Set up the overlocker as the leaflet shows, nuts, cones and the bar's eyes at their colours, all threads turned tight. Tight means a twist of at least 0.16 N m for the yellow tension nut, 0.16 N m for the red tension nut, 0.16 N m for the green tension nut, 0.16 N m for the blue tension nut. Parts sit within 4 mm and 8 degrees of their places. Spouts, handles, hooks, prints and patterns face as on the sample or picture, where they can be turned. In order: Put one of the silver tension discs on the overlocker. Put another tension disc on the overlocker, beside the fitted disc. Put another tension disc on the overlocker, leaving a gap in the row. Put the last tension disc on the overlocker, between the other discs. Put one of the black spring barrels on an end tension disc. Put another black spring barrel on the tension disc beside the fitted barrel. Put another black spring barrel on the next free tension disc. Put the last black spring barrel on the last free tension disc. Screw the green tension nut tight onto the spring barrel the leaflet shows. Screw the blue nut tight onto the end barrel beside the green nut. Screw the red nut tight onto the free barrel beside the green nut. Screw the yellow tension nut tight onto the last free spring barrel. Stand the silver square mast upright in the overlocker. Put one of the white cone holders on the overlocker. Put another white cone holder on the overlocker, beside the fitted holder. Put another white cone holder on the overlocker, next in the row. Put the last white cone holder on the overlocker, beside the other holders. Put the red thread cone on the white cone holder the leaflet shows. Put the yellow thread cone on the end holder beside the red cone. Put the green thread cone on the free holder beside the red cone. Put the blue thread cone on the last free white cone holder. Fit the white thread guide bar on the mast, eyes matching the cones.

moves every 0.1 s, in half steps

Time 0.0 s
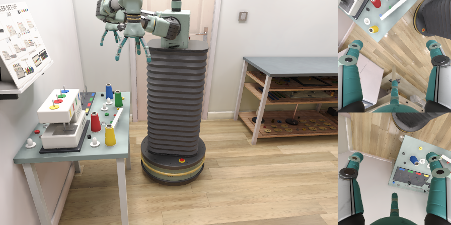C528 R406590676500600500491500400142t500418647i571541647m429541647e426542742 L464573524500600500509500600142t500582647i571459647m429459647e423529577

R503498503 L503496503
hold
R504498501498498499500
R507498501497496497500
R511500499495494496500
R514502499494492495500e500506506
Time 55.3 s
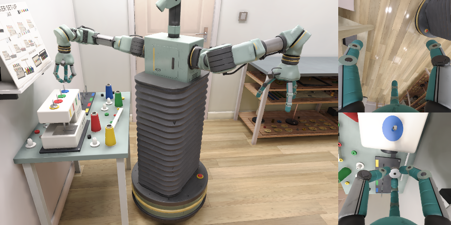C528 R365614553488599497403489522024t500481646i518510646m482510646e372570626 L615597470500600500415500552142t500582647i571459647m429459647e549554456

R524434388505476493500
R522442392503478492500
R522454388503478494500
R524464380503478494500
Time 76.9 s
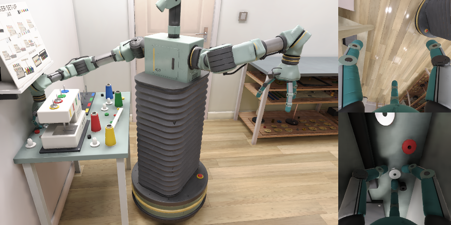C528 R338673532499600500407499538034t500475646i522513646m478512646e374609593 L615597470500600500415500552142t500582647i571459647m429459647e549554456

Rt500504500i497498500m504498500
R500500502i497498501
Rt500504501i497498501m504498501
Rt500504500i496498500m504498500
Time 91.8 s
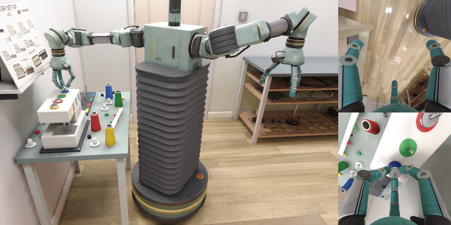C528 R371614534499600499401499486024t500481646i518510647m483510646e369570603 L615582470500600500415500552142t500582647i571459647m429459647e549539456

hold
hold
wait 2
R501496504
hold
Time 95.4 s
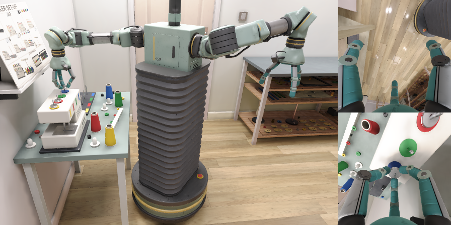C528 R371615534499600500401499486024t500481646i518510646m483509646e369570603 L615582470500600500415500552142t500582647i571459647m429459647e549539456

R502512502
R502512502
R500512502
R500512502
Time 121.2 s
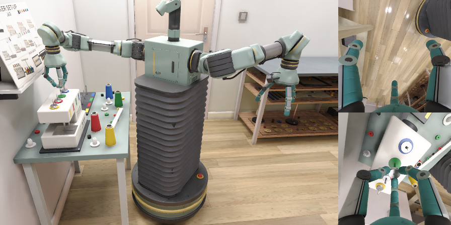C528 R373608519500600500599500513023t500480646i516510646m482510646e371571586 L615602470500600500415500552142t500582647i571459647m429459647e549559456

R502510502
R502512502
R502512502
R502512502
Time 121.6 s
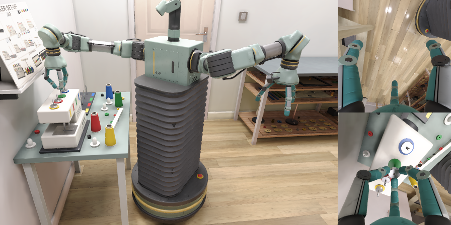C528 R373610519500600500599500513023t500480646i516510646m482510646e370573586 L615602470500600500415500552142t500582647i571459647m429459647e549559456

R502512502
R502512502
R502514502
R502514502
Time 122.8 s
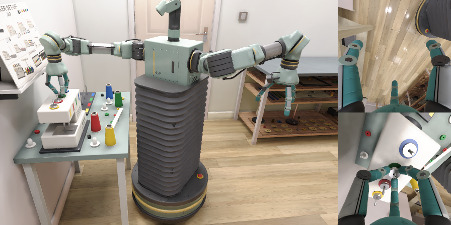C528 R373618519500600500599500513023t500480646i516510646m482510646e370578587 L615602470500600500415500552142t500582647i571459647m429459647e549559456

R502512502
R502512502
R500512502i494497498
R502512502
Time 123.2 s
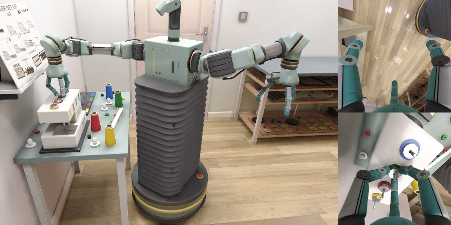C528 R373620519500600500599500513023t500480646i516510646m482510646e370579587 L615602470500600500415500552142t500582647i571459647m429459647e549559456

R502498502
hold
hold
R500498502
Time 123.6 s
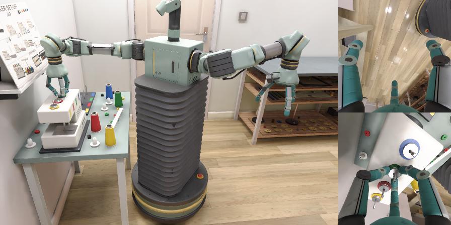C528 R373620519500600500599500513024t500480646i516510646m482510646e370579587 L615602470500600500415500552142t500582647i571459647m429459647e549559456

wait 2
Ri495497497m506497497
Rt500502499i498499499m503498499
Rt500499500i501500500m499500500
Rt500498500i501501500m498501500
Rt500497500i502502500m497502500
Rt500496500i503502500m496502500
Rt500496500i506504500m495503500
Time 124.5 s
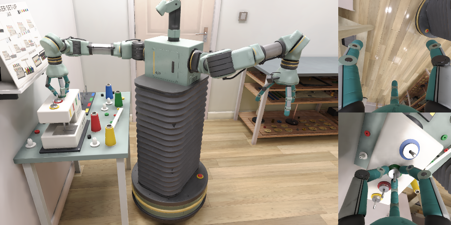C528 R373620519500600500599500513029t500477646i518511646m479511646e370579587 L615602470500600500415500552142t500582647i571459647m429459647e549559456

Rt500497500i507504500m497502500
Rt500498500i504502500
hold
hold
hold
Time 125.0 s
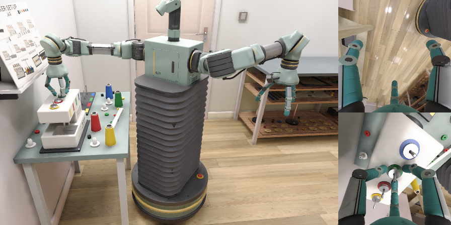C528 R373620519500600500599500513038t500473646i524514646m477513646e370579587 L615602470500600500415500552142t500582647i571459647m429459647e549559456

R502478502
R502458502
R502438500
R506430501
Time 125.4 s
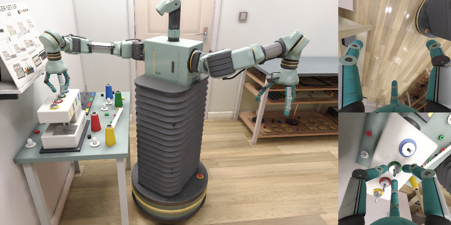C528 R373613519500600500599500513038t500473646i524514646m477513646e370576587 L615602470500600500415500552142t500582647i571459647m429459647e549559456

R522430503e509440493
R540438504500500502500
R554458506
R556476506500500500500
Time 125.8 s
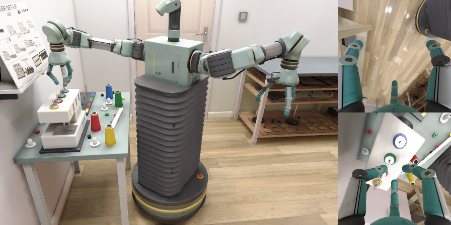C528 R379605520499600500599501513038t500473646i524514646m477513646e371567586 L615602470500600500415500552142t500582647i571459647m429459647e549559456

R542492506
hold
R508500503500500498500
hold
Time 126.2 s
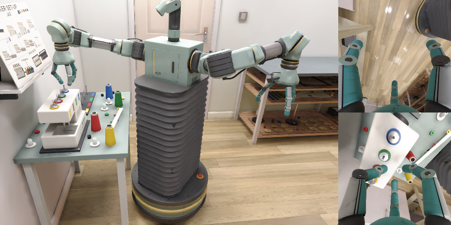C528 R383604520500600500599500513038t500473646i524514646m477513646e372565586 L615602470500600500415500552142t500582647i571459647m429459647e549559457

hold
hold
R500496502
R500490502e501494494 L502490502e496496499
R500478502e501482494 L500478502e496484499
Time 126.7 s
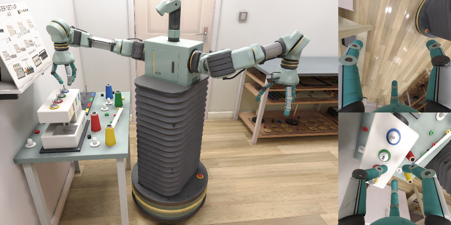C528 R383604520500600500599500513038t500473646i524514646m477513646e372565586 L615601470500600500415500552142t500582647i571459647m429459647e549559457

R502462502e501466494 L500462502e496468499
R502446502e501452494 L500446502e496452499
R502436502e501442494 L502436502e496442501
R502434502e501440494 L502434502e496440501
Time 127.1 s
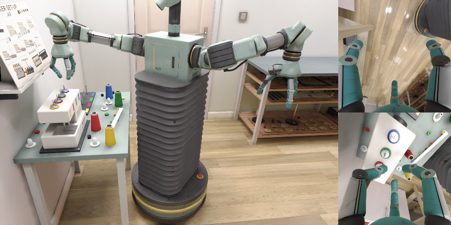C528 R383595520500600500599500513038t500473646i524514646m477513646e372558586 L615593470500600500415500552142t500582647i571459647m429459647e549551457

R502438502e501442494 L502438502e496444499
R502440502e501444494 L500440502e496446499
R500440502e501444494 L500442502e496448499
R500442502e501446496 L500444502e496450499
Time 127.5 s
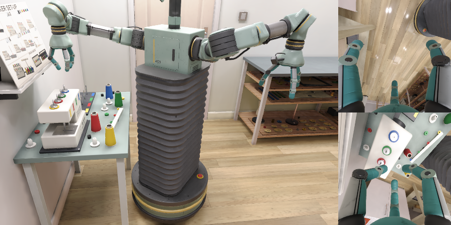C528 R383586520500600500599500513038t500473646i524514646m477513646e372549586 L615583470500600500415500552142t500582647i571459647m429459647e549541457

R500444502e501448496 L502446502e496450499
R502448502e501450496 L502448502e496452499
R502450502e501454496 L502450502e496454497
R502448502e501452494 L502448502e496452497
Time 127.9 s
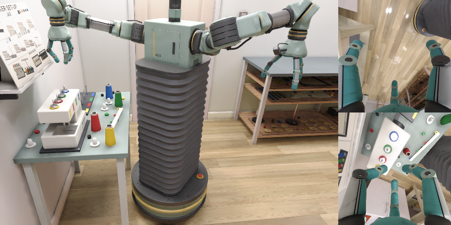C528 R383577520500600500599500513038t500473646i524514646m477513646e372540586 L615575470500600500415500552142t500582647i571459647m429459647e549533457

R500446502e499450496 L500446502e496452497
R500450502e499452496 L500450502e495454495
R501462504e499464496 L500464502e495468495
R501480504e499482496 L502480502
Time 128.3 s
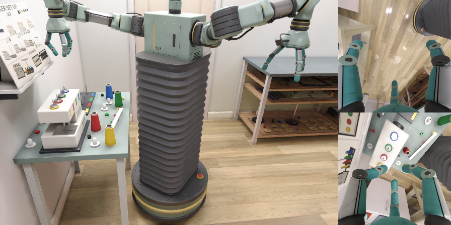C528 R383570520500600500599500513038t500473646i524514646m477513646e372532586 L615567469500600500415500552142t500582647i571459647m429459647e549525457

hold
hold
hold
hold
hold
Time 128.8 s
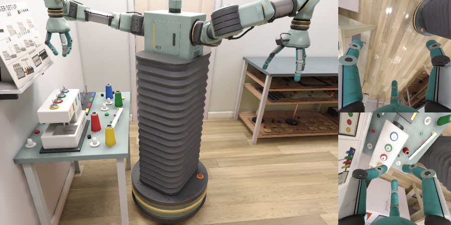C528 R383570520500600500599500513038t500473646i524514646m477513646e371531586 L615567469500600500415500552142t500582647i571459647m429459647e549524456

R508508501500512502500t500501500i499500500m501500500
R514524498500526502500t500503500i496498500m503498500
R525548496499550504500
R531564494497568504500t500503499i496498499m504498499
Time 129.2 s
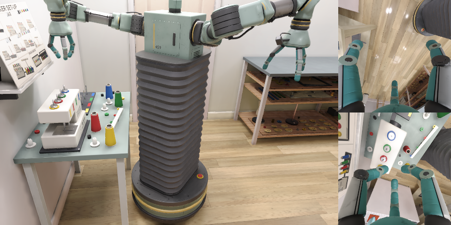C528 R385575519499600500600501496032t500476646i521512646m479512646e371532586 L615567470500600500415500552142t500582647i571459647m429459647e549524456

R537576493497580506500t500501500i499499500m501500500
R539584494495586505500t500502499i497498499m503499499
R541586494495588505500t500499501i501500501m499501501
R541586494493590505500t500502499i497498499m503498499
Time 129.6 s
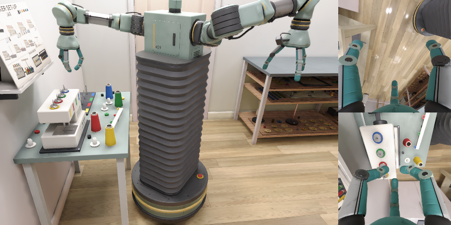C528 R391589518495600500587504450030t500477646i520511646m480512646e371535585 L615567469500600500415500552142t500582647i571459647m429459647e549524456

R543586494493590505500t500504499i495497498m506497498
R541584494493590505500t500500501i501500500m499500500
R541586494491588507500
R541586494491588507500t500497501m496502502
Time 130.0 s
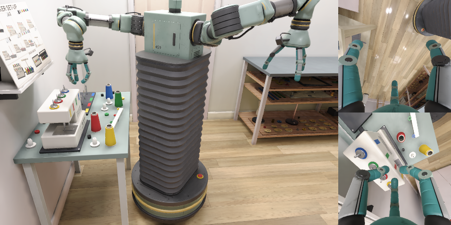C528 R398603516491600499551504414028t500477647i519511646m481511646e371539580 L615567469500600500415500552142t500582647i571459647m429459647e549524456

R541586494489588506500t500499500i502501501
R541586494489590506500
R537584493487588506500e510540457
R537584493487586506500
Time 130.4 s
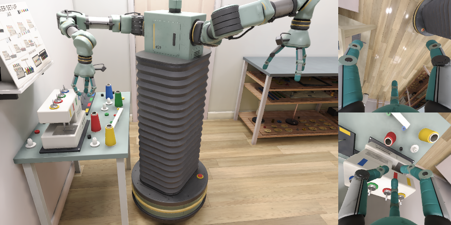C528 R404618515487599499504499400031t500477647i521511646m480512647e373543573 L615567469500600500415500552142t500582647i571459647m429459647e549524456

R531582492487582504500
R527578492487580504500 L499496504
R521576493485576504500
R515576492486574502500
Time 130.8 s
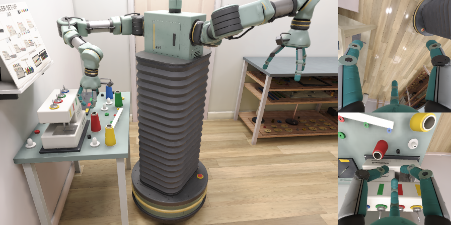C528 R409631513484599498460492409031t500477647i521511646m480512647e375550566 L615567469500600500415500552142t500582647i571459647m429459647e549524456

R507578493486574500500
R501578490486574500500
R493580491486574498500
R488580488486574498500
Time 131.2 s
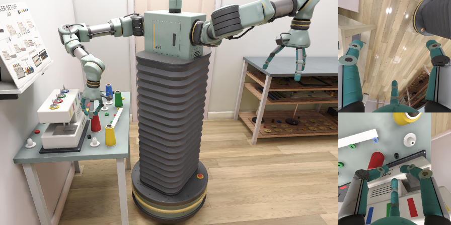C528 R409644511483599498426486434031t500477647i521511646m480512647e377558563 L615567470500600500415500552142t500582647i571459647m429459647e549524456

R481582489486574496500
R479580489488574496500
R479574491489568494500
R481564493491560495500
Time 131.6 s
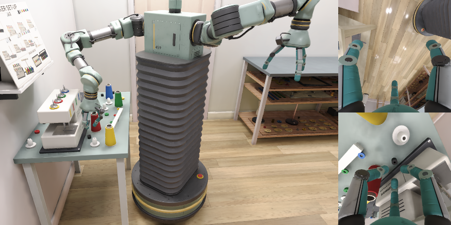C528 R405658509485599499406485470031t500477647i521511646m480512647e379567562 L615567469500600500415500552142t500582647i571459647m429459647e549524456

R486554496492544497500
R490544499494530497500
R496528501
hold
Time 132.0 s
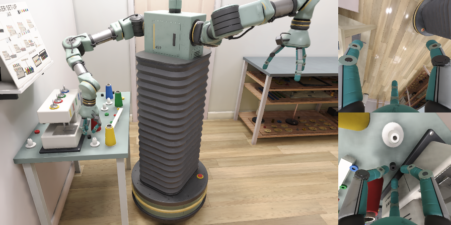C528 R404665508486599499402486487031t500477647i521511646m480512647e381573563 L615567469500600500415500552142t500582647i571459647m429459647e549524456

hold
hold
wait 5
R497510504
R497524504
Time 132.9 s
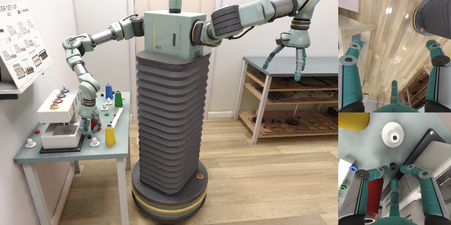C528 R404665508486599498402486487031t500477647i521511646m480512647e381573563 L615567470500600500415500552142t500582647i571459647m429459647e549524456

R499536504
R502536502
R502526502
hold
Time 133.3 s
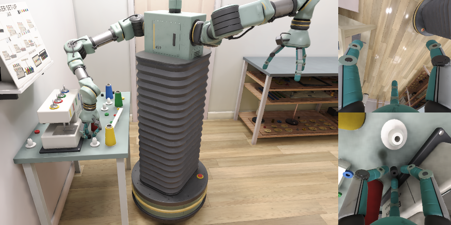C528 R404671509486599499402486487031t500477647i521511646m480512647e382577563 L615567469500600500415500552142t500582647i571459647m429459647e549524456

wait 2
R499498504
hold
Rt500505500i496498500m505497500
R500498502
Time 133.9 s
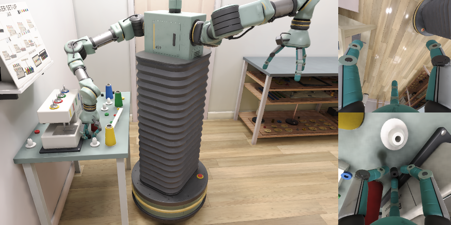C528 R404672509486599498402486487027t500479647i519511647m481511647e382578563 L615567470500600500415500552142t500582647i571459647m429459647e549524456

Rt500505500i496498500
Rt500505500i496498500m505497500
Rt500505500i496498500m505497500
Rt500505500i496498500m505497500
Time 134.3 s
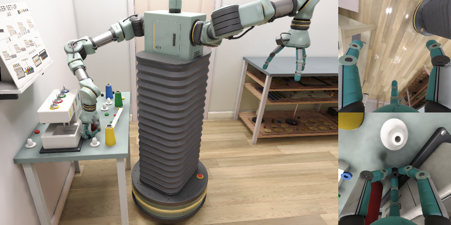C528 R404672509486599498402486487017t500484647i515509647m486508647e382578563 L615567470500600500415500552142t500582647i571459647m429459647e549524456

Rt500501500i499500500m501499500
Rt500503498i495497498m505497497
Rt500507496i491495495m510495494
Rt500509495i488493493m512493492
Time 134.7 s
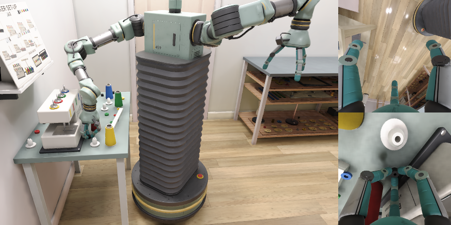C528 R404672509486599498402486487014t500485646i514508646m487507647e382578563 L615567470500600500415500552142t500582647i571459647m429459647e549524456

Ri489494494m511494494
hold
hold
R502476500500500502500
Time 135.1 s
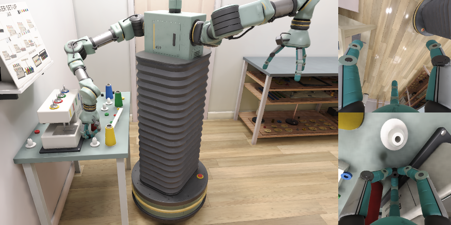C528 R404672509486599498402486487014t500485646i514508646m487507646e382578563 L615567470500600500415500552142t500582647i571459647m429459647e549524456

R507450497
R511416492499500504500
R514394486501498504500
R513374482501498504500
